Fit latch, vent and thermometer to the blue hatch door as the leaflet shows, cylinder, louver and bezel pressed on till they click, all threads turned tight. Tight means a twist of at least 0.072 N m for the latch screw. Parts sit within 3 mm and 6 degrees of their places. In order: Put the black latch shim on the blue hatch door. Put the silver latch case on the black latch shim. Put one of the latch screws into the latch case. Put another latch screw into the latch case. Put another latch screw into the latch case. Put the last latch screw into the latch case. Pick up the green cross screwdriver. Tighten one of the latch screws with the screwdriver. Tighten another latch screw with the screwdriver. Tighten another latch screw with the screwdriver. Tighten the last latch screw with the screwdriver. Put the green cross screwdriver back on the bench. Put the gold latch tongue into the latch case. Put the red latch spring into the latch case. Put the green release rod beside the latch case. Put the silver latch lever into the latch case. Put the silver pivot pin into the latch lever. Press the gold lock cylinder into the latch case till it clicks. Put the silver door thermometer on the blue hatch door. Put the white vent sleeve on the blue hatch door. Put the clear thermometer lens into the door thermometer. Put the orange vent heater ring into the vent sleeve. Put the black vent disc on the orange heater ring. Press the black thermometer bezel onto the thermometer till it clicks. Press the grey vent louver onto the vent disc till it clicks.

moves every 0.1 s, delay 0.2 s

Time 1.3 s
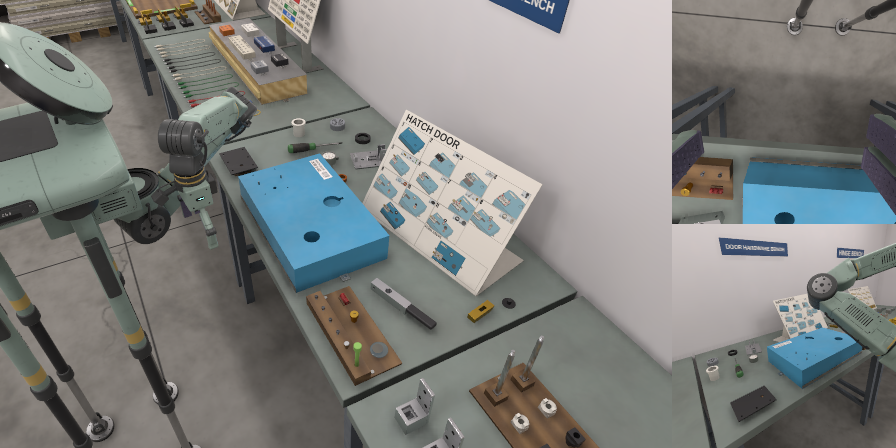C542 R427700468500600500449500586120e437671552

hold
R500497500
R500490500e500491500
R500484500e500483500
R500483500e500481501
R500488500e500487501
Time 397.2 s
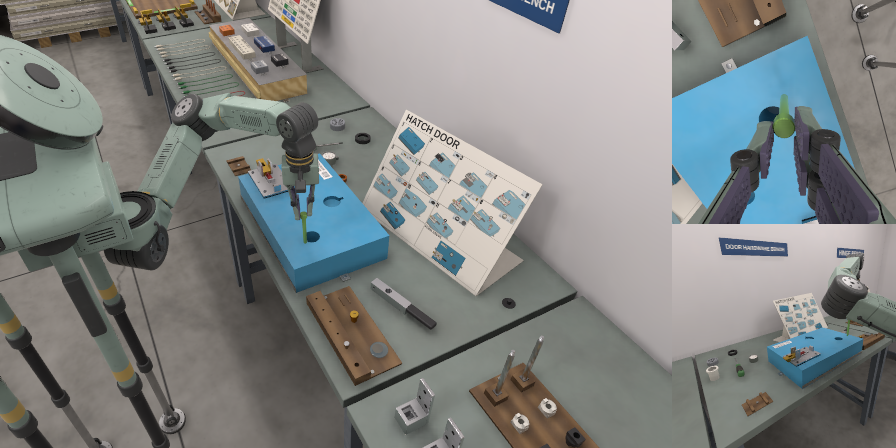C542 R481707501500600501400500491017e409674548

R478492553501488500500
R478492551501488501500
R479492552501488501500e463493499
R478492553501488500500e463486494
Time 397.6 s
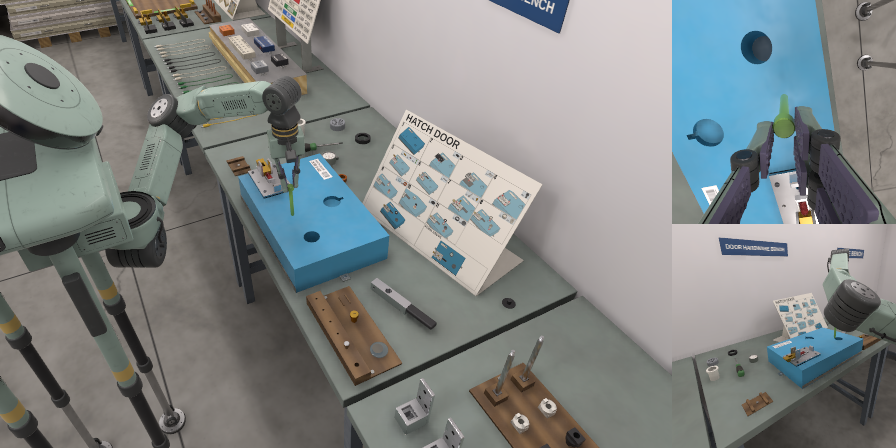C542 R472704522501600501403501475017e396676552

R478492552501488500500e469492495
R478494552501488500500e476500498
R479498551501488500500e481503500
R485509537501491500500
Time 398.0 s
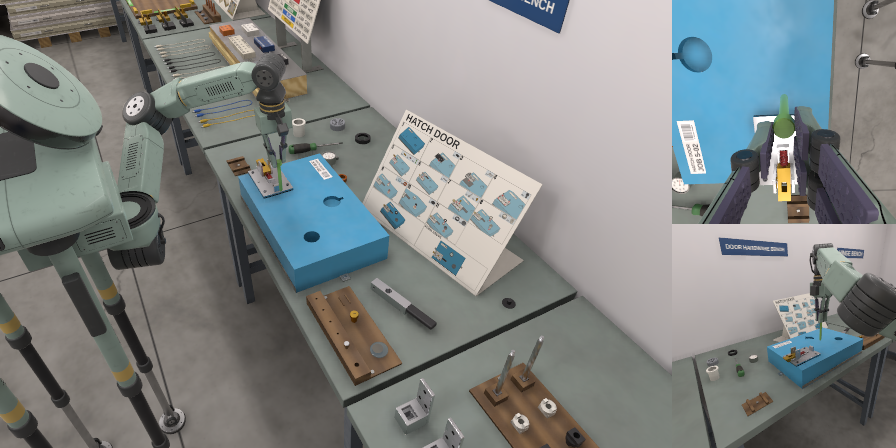C542 R462700548500600501410500456016e378674551

R491520524501495500500
R496520511
R499515503
R500507500500500500500
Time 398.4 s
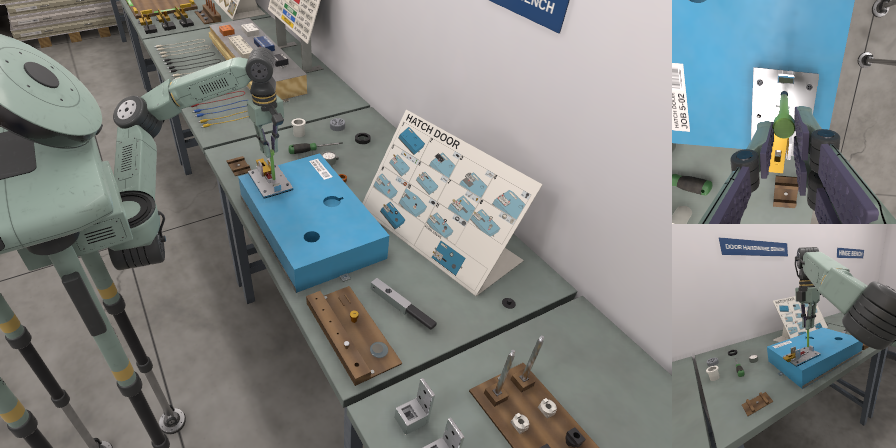C542 R457706559500600502415501448016e373678552

hold
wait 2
R500501499
R500504499
R500505500500499501500
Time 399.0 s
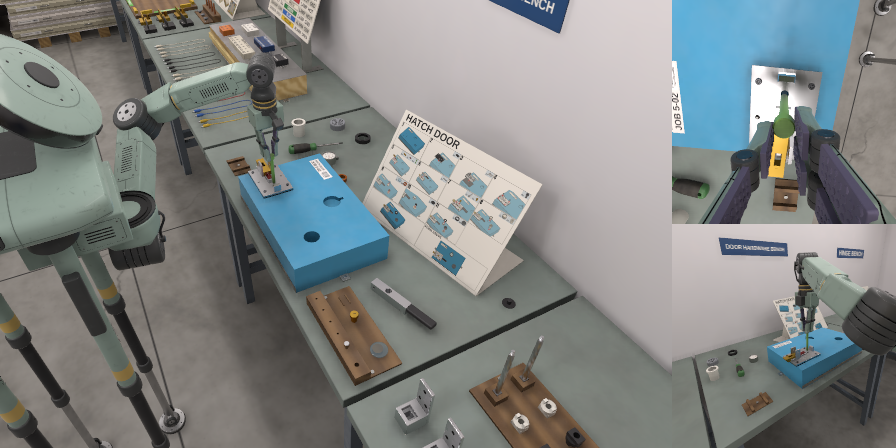C542 R457708559500600502415501448016e373679552

R500505500
R500506500500500500500
R500506500
R500505500
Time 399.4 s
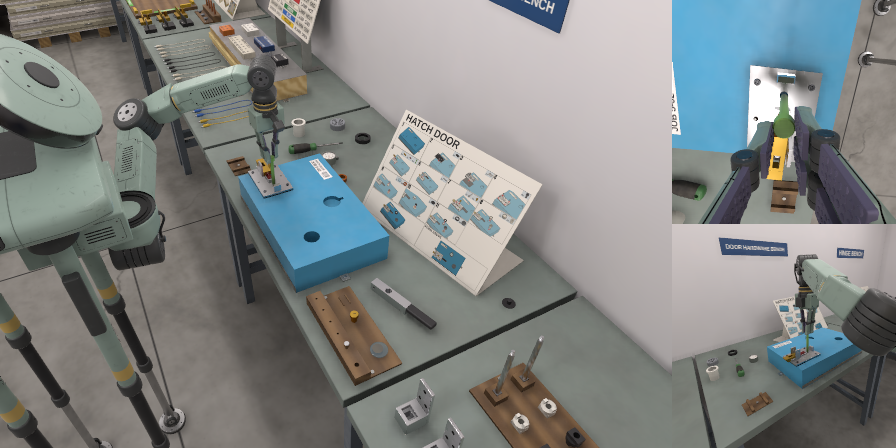C542 R457710559499600502415500447016e372680553

R500505500
R500505500
R500505500
R500505500
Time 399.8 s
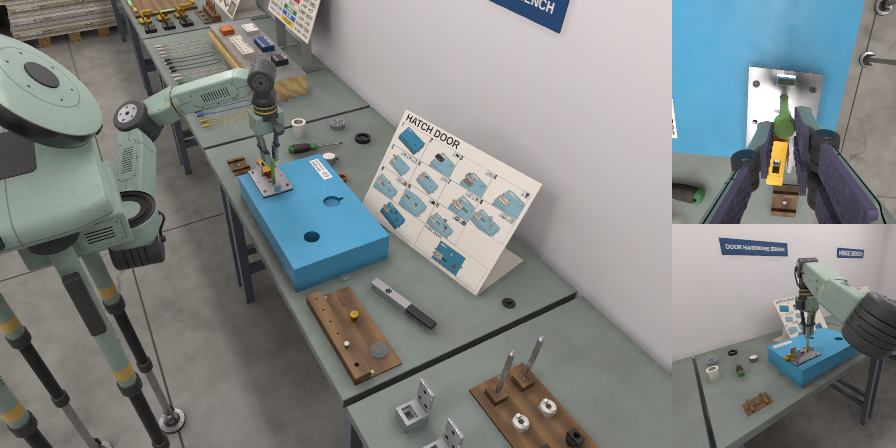C542 R457713559499600502415500448016e372681553

R500506500e497497498
R500506500e496492496
R500505500e496491496
R500505500e497494497
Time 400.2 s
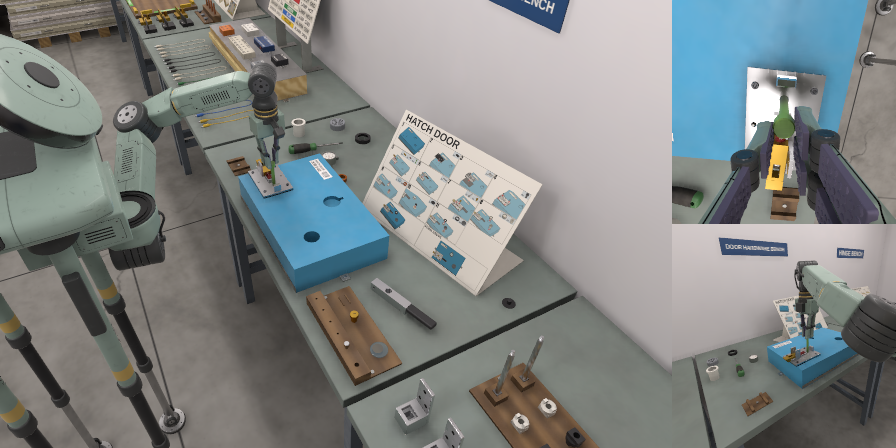C542 R457715559499600501415500447016e371680552

R500505500
R500505500
R500505500
R500506500
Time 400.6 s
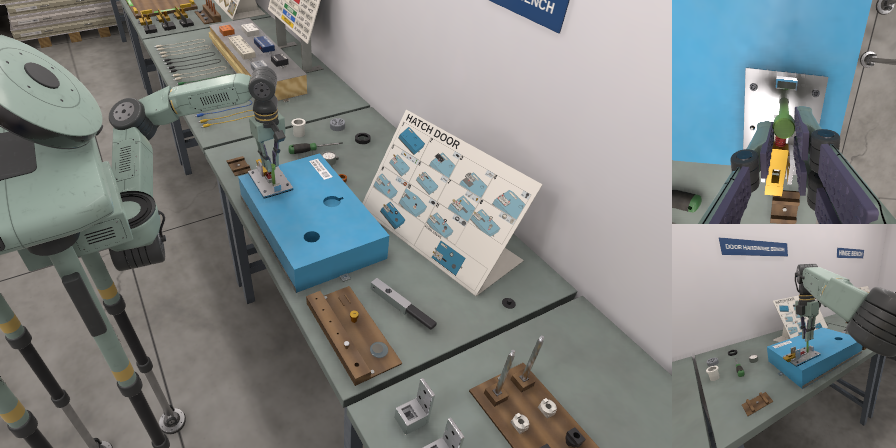C542 R457717559499600502415500448016e370678552

R500505500
R500505500
R500505500
R500506500
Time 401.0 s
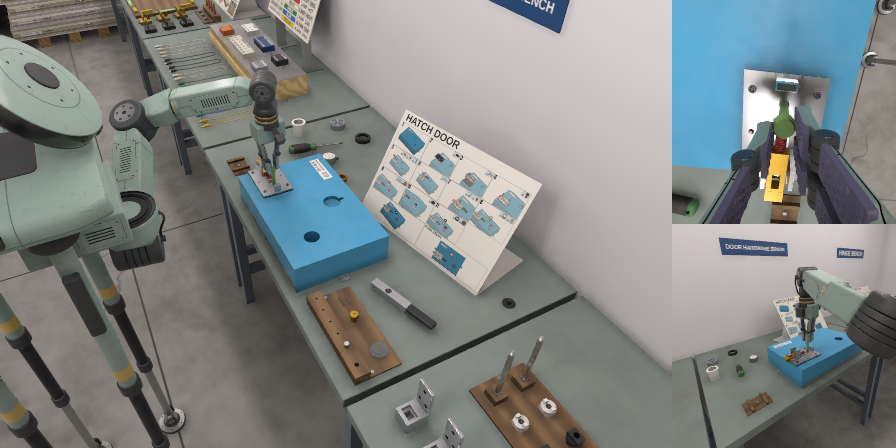C542 R457720559500600501415500448016e370680552

R500506500
R500505500
R500505500
R500505500
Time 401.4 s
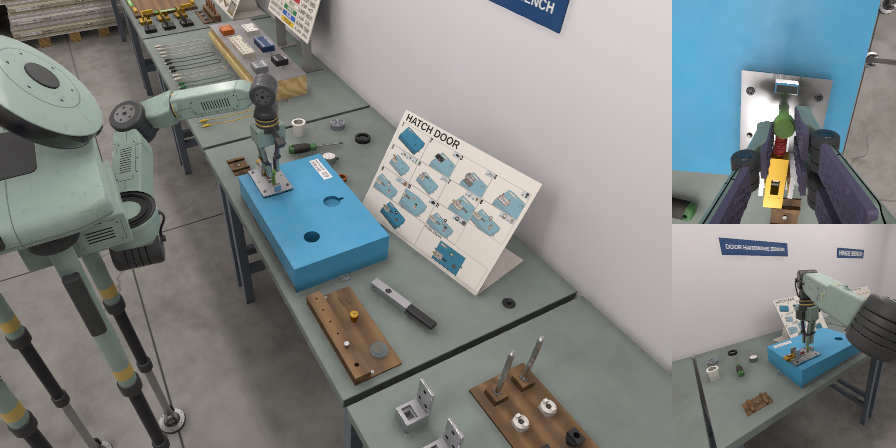C542 R457722559499600502415500447016e369681552

R500505500
R500505500
R500506500
R500506500
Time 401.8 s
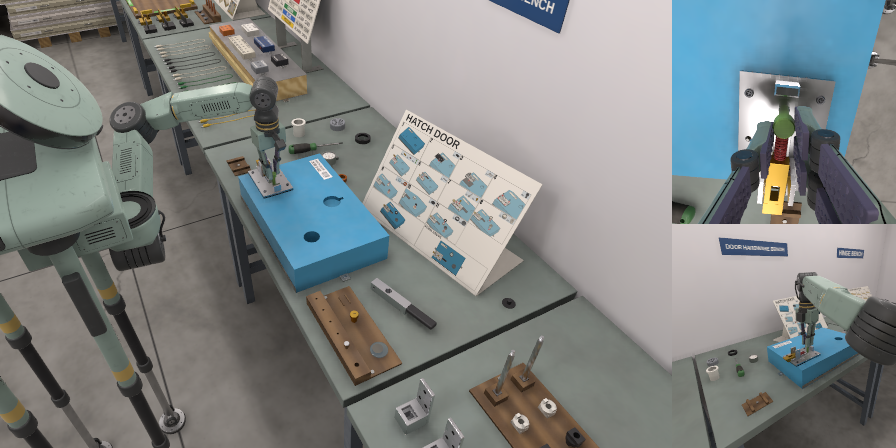C542 R457724559500600501415500448016e369682553

R500505500
R500505500
R500505500
R500505500
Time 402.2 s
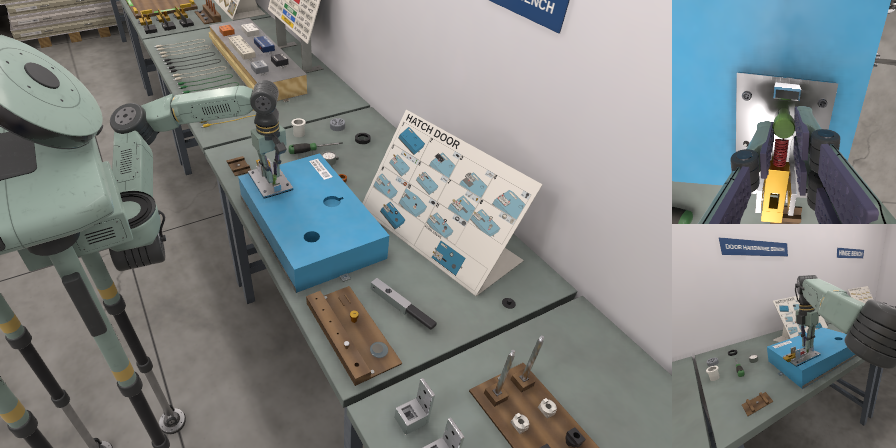C542 R457727559499600502415500448016e369683553

R500505500
R500505500
R500506500
R500506500
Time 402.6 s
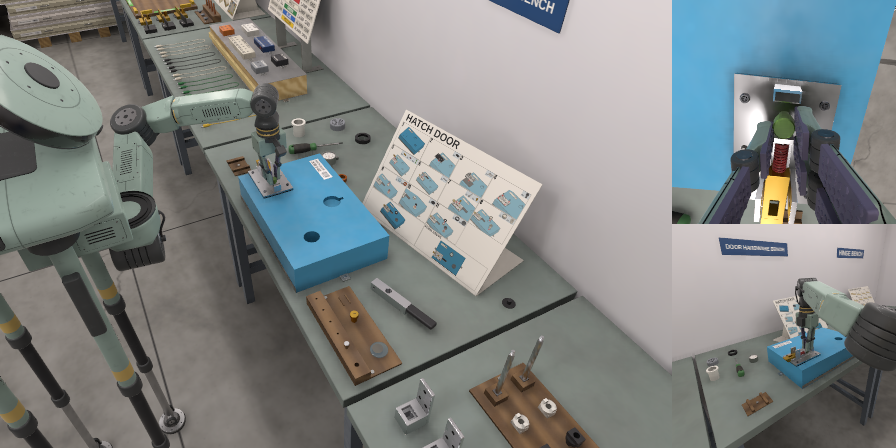C542 R457729559500600502415500448016e368684553

R500505500
R500506500
R500500500
hold
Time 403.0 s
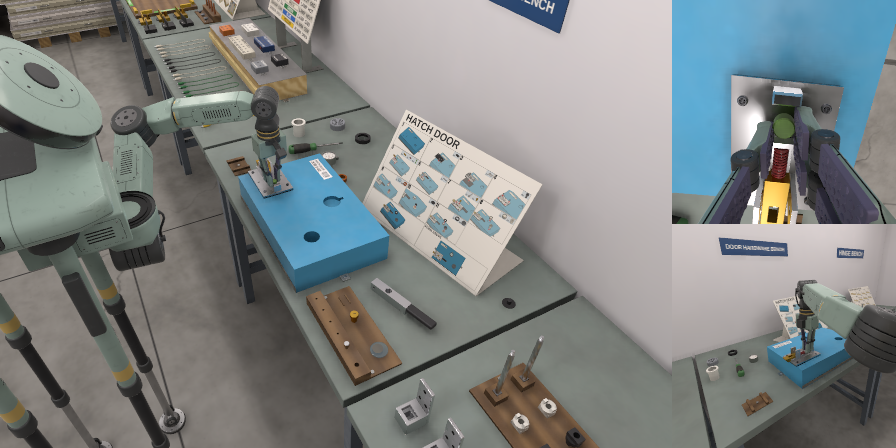C542 R457731559499600502415501447016e368685554

hold
hold
hold
hold
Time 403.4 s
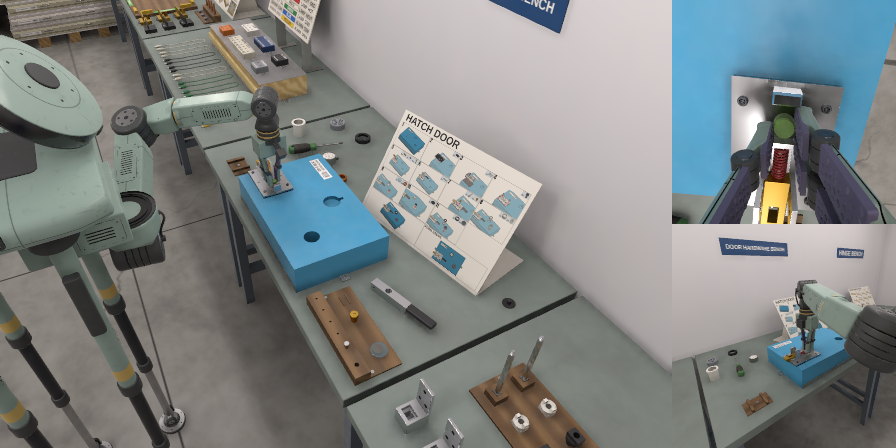C542 R457731559500600501415500448016e368685553

R500500500500500500510
R500500500500500500507
hold
hold
R500495500
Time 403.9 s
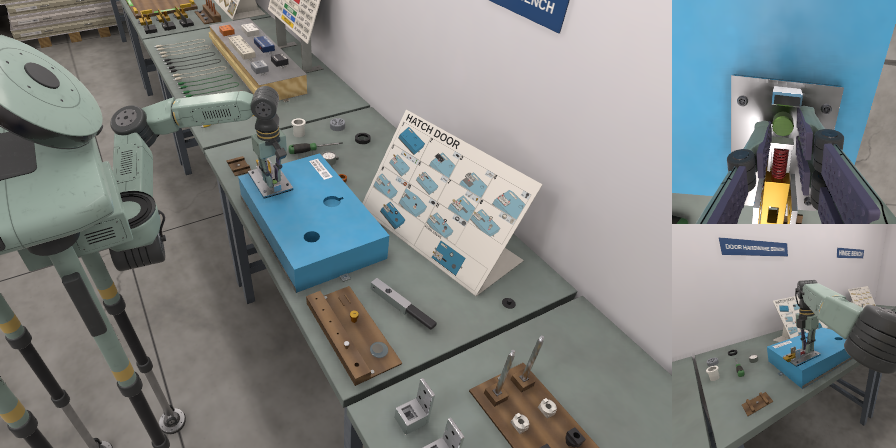C542 R457731559500600501415500448024e368685553

R500487500
R503480496500500500518
R509477490
R519483481500499500500
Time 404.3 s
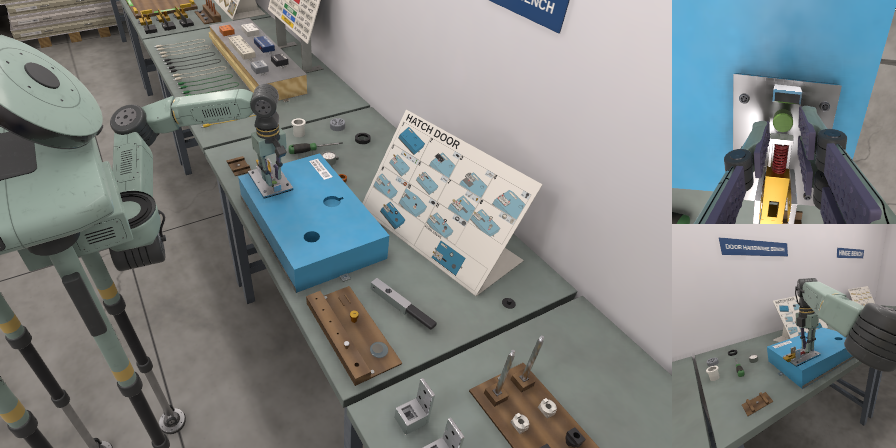C542 R457727559499600501415500447024e369683553

R529495469500498500500
R536504460500497500500
R538506459499497500500
R537506460499498500500
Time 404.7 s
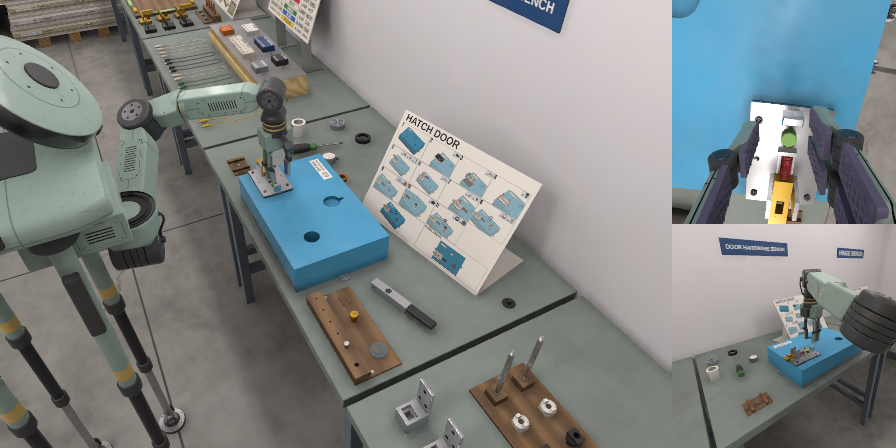C542 R467722548499600502416500446042e381678553

R537506460500498500500
R538506459500497499500
R537506460
R537506460499498499500
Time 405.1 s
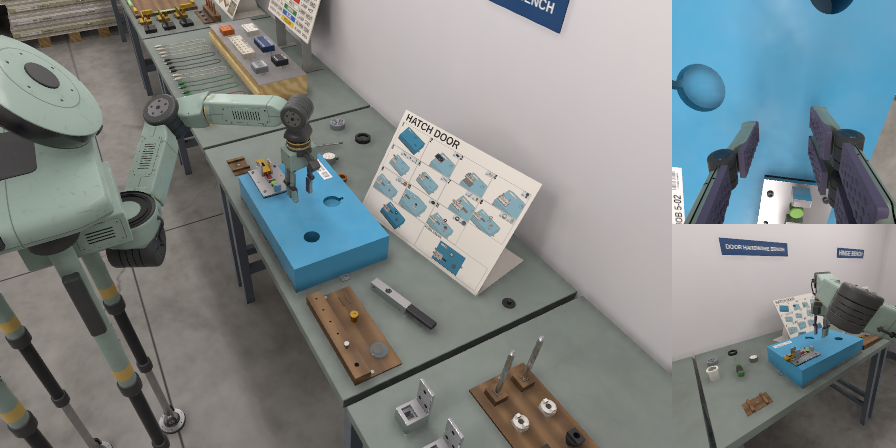C542 R484724530499600501418500442042e400675551

R537506460499497499500e547510491
R537506459500497499500e548513489
R537506460500498499500
R537506460500498499500
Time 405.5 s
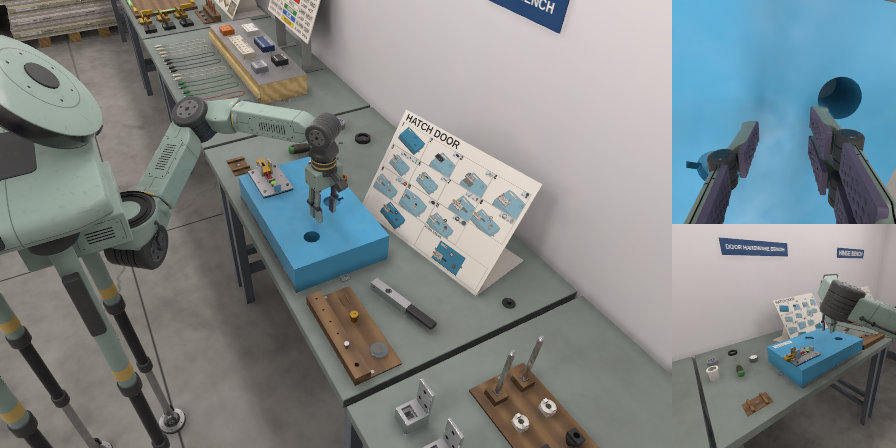C542 R498727514499600500420500439042e415677548

R538506460500498499500
R538506460500498499500
R537506460500497499500
R537506460500497499500
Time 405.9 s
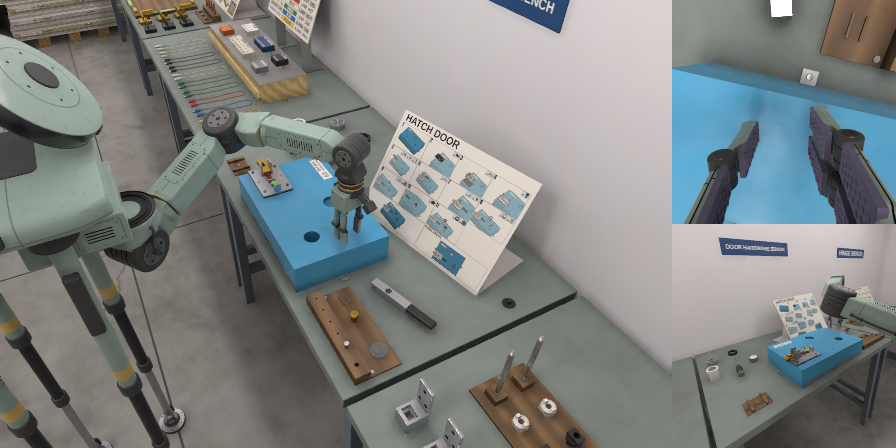C542 R516730494499600501423500436042e440679535

R538506459499498499500
R538508460499498499500
R536510462500497499500
R529515469
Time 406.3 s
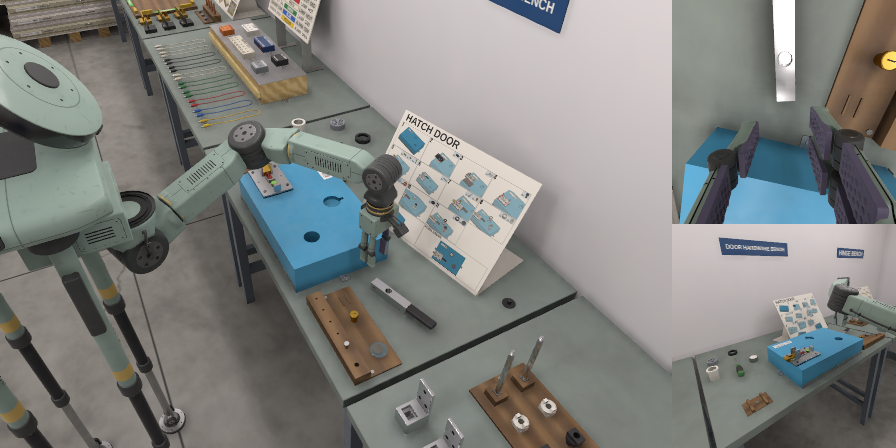C542 R530732478499600500425499434042e453681523

R519522480
R510524491
R504518498
R501511500
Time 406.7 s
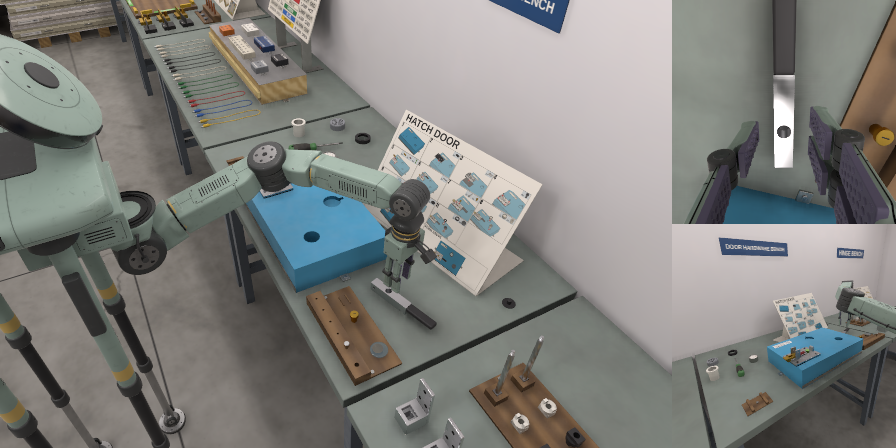C542 R543740463499600500427499432042e465687507

hold
hold
hold
R499509499
